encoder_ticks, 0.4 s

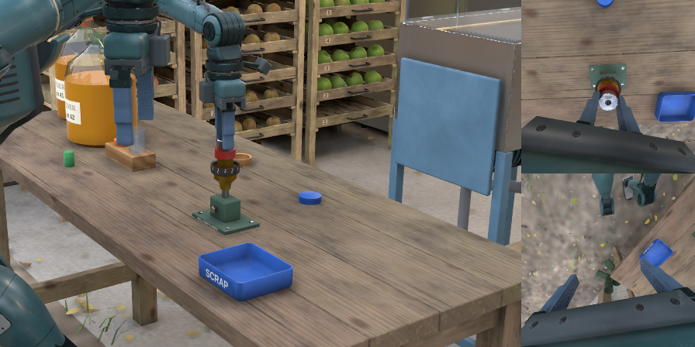R joints 113 51 -86 119 -66 101 -108, 353 -184 327, 0 0 -100, 0 100 0, 110. L joints 112 66 -117 115 95 -79 -109, 407 303 165, 1 0 -100, 42 -91 0, 30. Torso joints 326. Base. Camera 606 -1254 622, -8 95 -32, 100 9 1
3338,2626,1072,3407,1298,3202,817,110,3318,2793,712,3352,3125,1146,811,30,326,0,0,2048

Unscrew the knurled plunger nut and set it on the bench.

3340,2625,1074,3405,1301,3204,817,110,3335,2793,695,3352,3134,1154,1393,0,324,0,0,2048
